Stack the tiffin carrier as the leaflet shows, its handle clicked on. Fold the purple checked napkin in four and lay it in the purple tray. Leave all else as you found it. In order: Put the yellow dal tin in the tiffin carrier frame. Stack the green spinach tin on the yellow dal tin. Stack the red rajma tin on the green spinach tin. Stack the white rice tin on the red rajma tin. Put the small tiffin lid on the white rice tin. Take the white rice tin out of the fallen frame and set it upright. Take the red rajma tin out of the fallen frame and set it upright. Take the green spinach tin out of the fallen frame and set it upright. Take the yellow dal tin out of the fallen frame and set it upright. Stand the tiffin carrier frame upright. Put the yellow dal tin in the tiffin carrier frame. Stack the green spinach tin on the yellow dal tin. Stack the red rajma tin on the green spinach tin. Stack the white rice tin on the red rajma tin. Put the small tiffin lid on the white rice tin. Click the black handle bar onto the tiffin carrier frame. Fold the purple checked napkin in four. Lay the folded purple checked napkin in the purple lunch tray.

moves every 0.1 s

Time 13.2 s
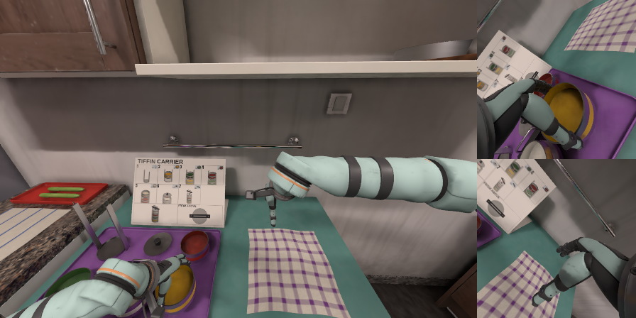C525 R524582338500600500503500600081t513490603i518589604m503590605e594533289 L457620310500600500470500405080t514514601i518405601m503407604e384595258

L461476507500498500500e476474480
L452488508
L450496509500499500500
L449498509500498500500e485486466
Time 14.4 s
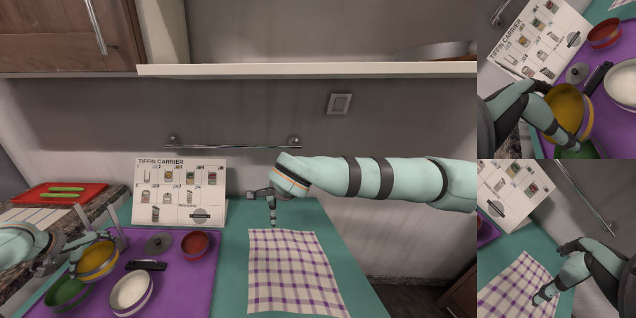C525 R524582338500600500503500600081t513490603i518589604m503590605e594533290 L392615325501600500477500403080t512516601i518406601m503408604e370579231

L466498525
L477498520500499501500
L488498513
L496497506500499501500
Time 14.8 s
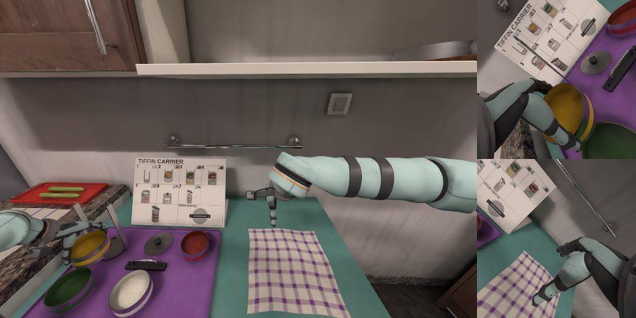C525 R524582338500600500503500600081t513490603i518589604m503590605e594533289 L380615334501600500478500402080t512515601i518406601m503407604e371580239

hold
hold
hold
L501498499
hold
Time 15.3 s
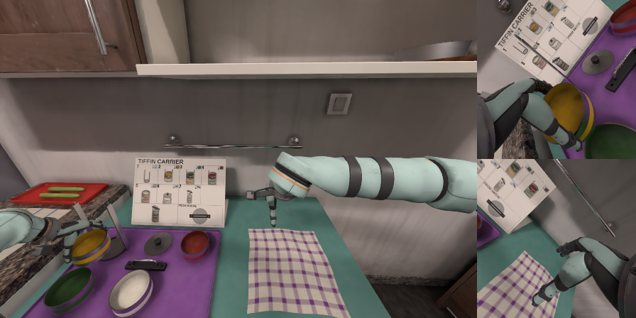C525 R524582338500600500503500600081t513490603i518589604m503590605e594533289 L380615334500600500479500402080t513515601i518406601m503407604e371580239

L501497502500500501500
L502497508
L502498515499500501500t500481503i498518504m501514501
L502499523499500502500e511508530
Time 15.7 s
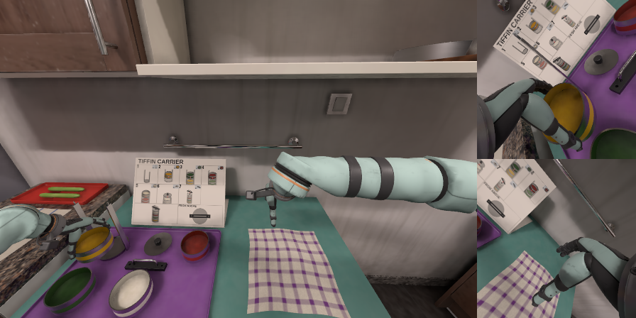C525 R524582338500600500503500600081t513490603i518589604m503590605e594533289 L380615339499600499479499402080t513515601i518406601m503407604e372581244

L502503525499500502500e513510530
L502509522
L501512516t497483503i498520505m501516502
L501513509
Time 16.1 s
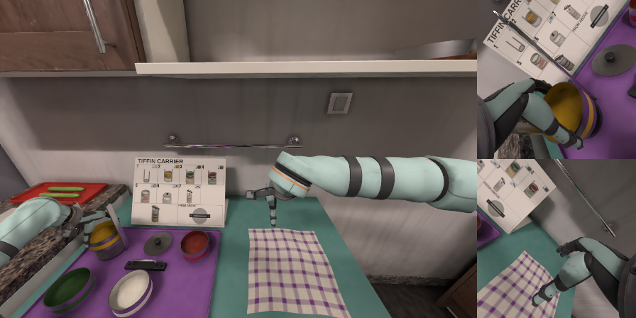C525 R524582338500600500503500600081t513490603i518589604m503590605e594533289 L380620348498600498479497402080t514514602i518405600m503406604e377584254

L501514504
L501514500
L502512499
L501510499
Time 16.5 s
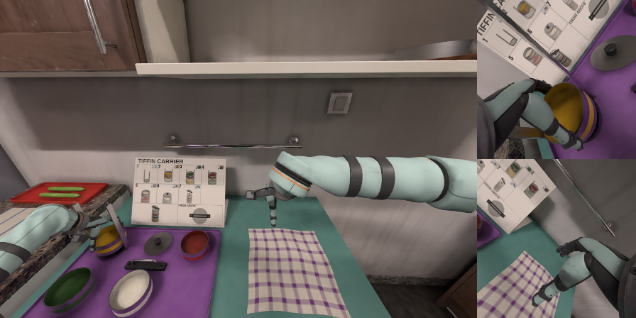C525 R524582338500600500503500600081t513490603i518589604m503590605e594533289 L380627350498600498479497402080t514515601i517406601m503407604e379588255

L501507499t496483503i499519505m502515502
L501504498
L501501498
hold
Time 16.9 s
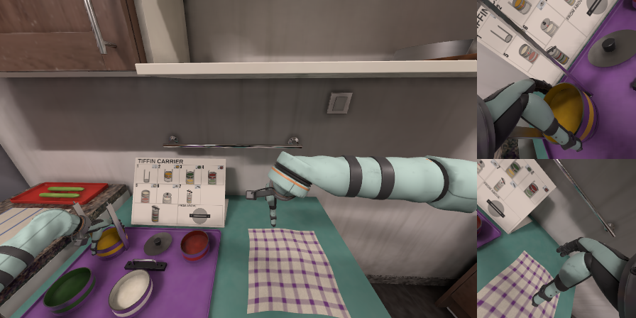C525 R524582338500600500503500600081t513490603i518589604m503590605e594533289 L380630350498600498479498402080t512515601i518406601m504407604e380590255

hold
Lt498487503i499514504m501511502
Lt499496501i500505502m500504501
L501497499t500501500i500499500m500499500
L501496499t500501499i500499499m500499499
L501491499t500501499i500499499m500498499
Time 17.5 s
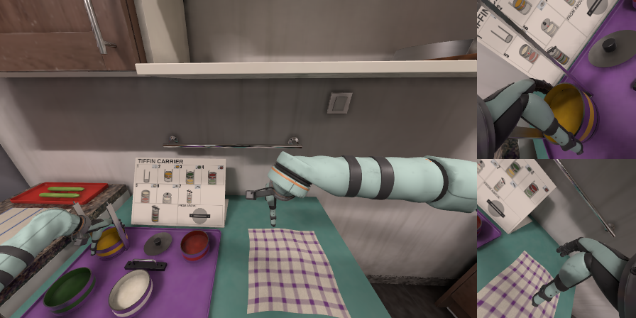C525 R524582338500600500503500600081t513490603i518589604m503590605e594533289 L380629350498600498479498402080t512517600i518404600m504405604e380590255

L501484498t500501499i499498498m500498498
L501475493t500505497i499494496m500493495
L500470485500501500500t500504498i500497498m500497497
L499480469500502500500t499506496i500493495m500493495
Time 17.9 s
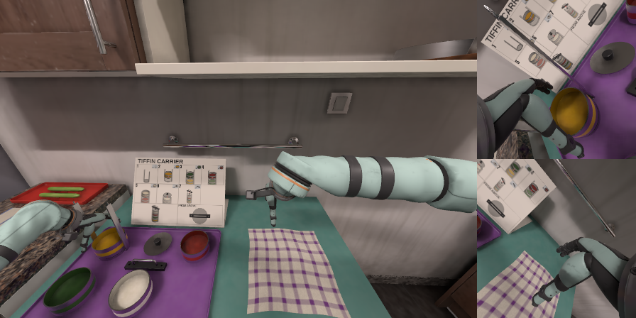C525 R524582338500600500503500600081t513490603i518589604m503590605e594533289 L380620345497600498478498402080t512521598i518400597m504401600e376585252

L499492455501502499500i500496498
L499498449501503498500i500498499e486495453
L499499450500503498500t501501499e491497454
L499500453500502499500e494497457
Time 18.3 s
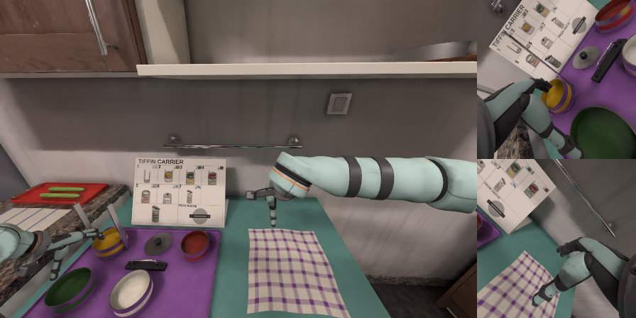C525 R524582338500600500503500600081t513490603i518589604m503590605e594533290 L379619324499600500475500403080t512524595i518397595m504396597e371582232

L499500458500502499500e497499461
L500500469
L500500480499501499500
L500499490
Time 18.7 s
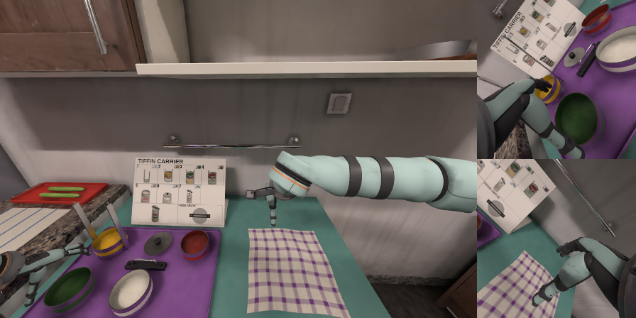C525 R524582338500600500503500600081t513490603i518589604m503590605e594533290 L379620313500600500473500404080t513524595i518397595m504396597e370581218

hold
hold
L501505499
L501512498t500498501i500502501m500502501
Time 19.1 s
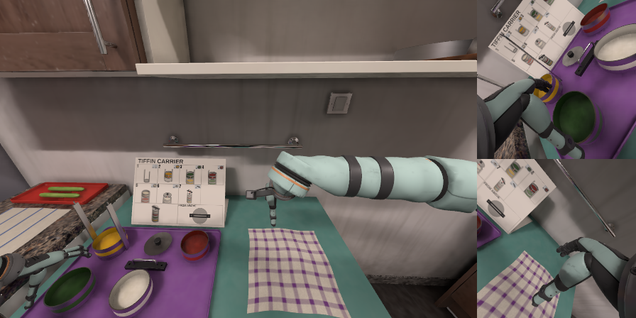C525 R524582338500600500503500600081t513490603i518589604m503590605e594533289 L379622312500600500473500404080t513524595i518397595m504396597e370582218

L501517498t500495503i500503502m500503501
L501520499t500498501i500502501m500503501
L501517499t500498501
L501512499t500491504i500506502m500504501
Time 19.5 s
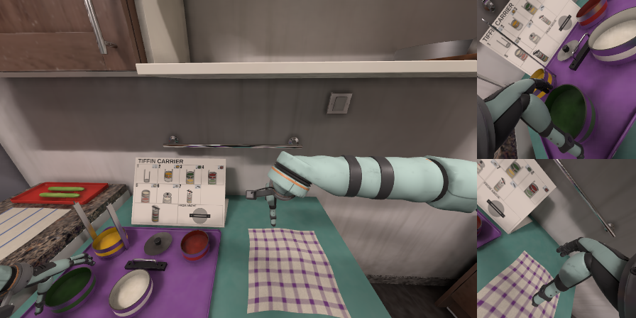C525 R524582338500600500503500600081t513490603i518589604m503590605e594533289 L379630312500600500473500404080t513521597i518400597m504399598e372587218

L501506499t501482507i500511505m500507502
Lt500501500i500498499m500499500
Lt500496502i500501501m500500501
Lt500487504i499508503m500502501
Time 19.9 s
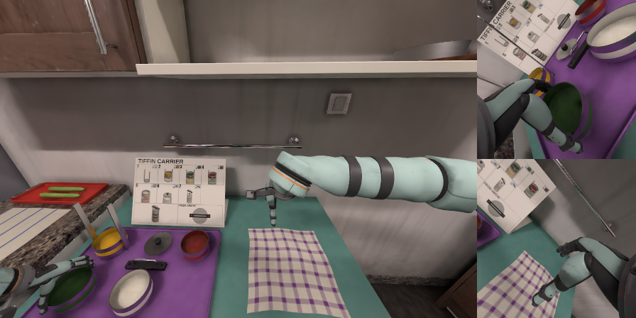C525 R524582338500600500503500600081t513490603i518589604m503590605e594533290 L379631312500600500473500404080t513516600i518402598m504401599e372588218

Lt501477505i499514505m500508502
hold
Lt501480504i500515505m500507502
hold
Lt500481504
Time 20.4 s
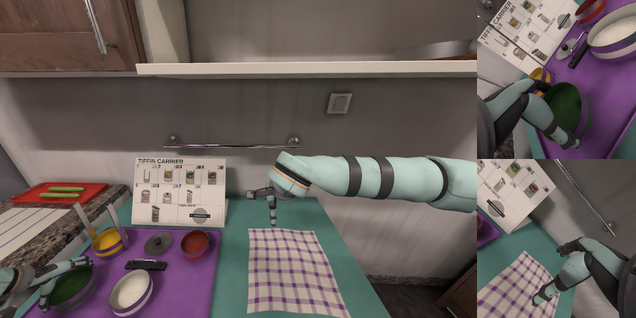C525 R524582338500600500503500600081t513490603i518589604m503590605e594533290 L379631312500600500473500404080t513512601i518404599m504404600e372588218

Li499515505
L501496499
L501491499
L501482503
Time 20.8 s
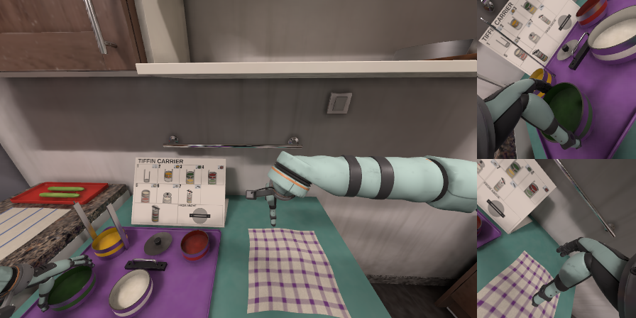C525 R524582338500600500503500600081t513490603i518589604m503590605e594533289 L379629312500600500473500404080t513512602i518404599m504405600e372587217

L502473510501499500500
L502468519501497500500
L502468527500495501500e496484530
L503473533500495500500
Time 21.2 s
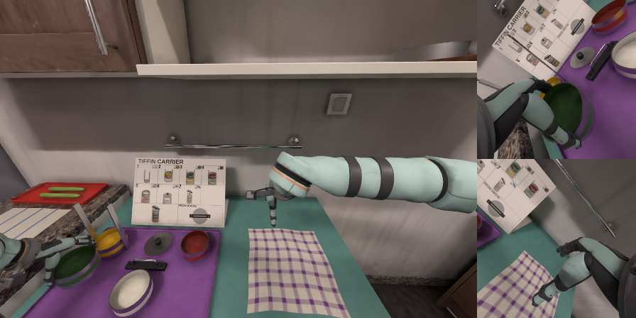C525 R524582339500600500503500600081t513490603i518589604m503590605e594533290 L379617323500600500478500402080t513512602i518404599m504405600e370581226

L503482534500497500500
L502490528500498500500
L501495519
L502497509
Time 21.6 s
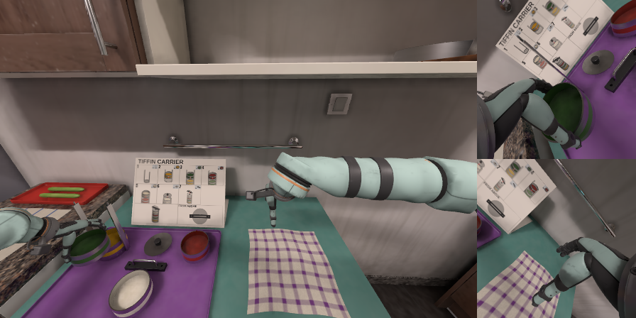C525 R524582338500600500503500600081t513490603i518589604m503590605e594533289 L380614334500600499480499402080t513512602i518404599m504405600e370578238

L502497502
L501497499501500501500
hold
hold
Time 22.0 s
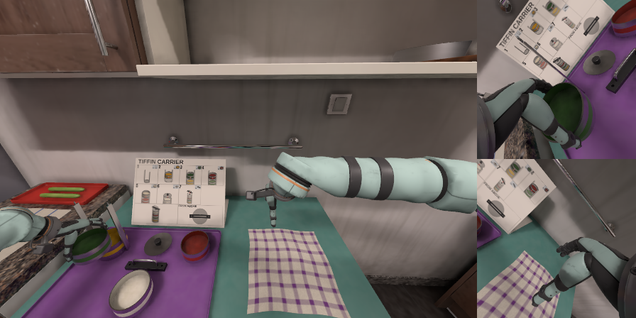C525 R524582338500600500503500600081t513490603i518589604m503590605e594533289 L380614335500600500480500402080t513512602i518404599m504405600e371579239

L501498506
L501498513500499499500
L502497520
L502497524501500499500
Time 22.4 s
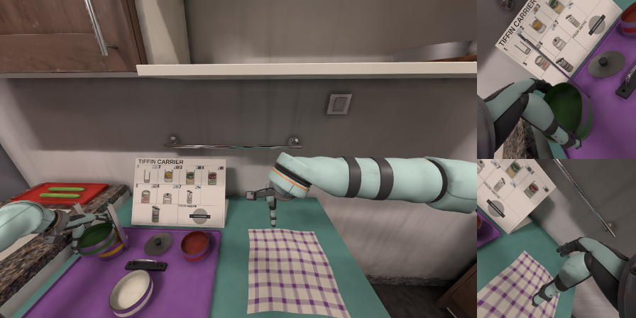C525 R524582338500600500503500600081t513490603i518589604m503590605e594533289 L380614342501600500481500402080t513512602i518404599m504405600e373580245

L502499524
L502501520
L502504511500500500500
L501507503
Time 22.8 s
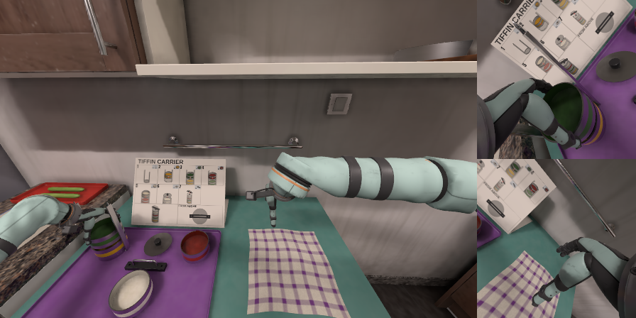C525 R524582338500600500503500600081t513490603i518589604m503590605e594533289 L380617349502600499481500402080t513512602i518404599m504405600e376582254

L501506499501500500500
L501503498
L501500498
hold
hold
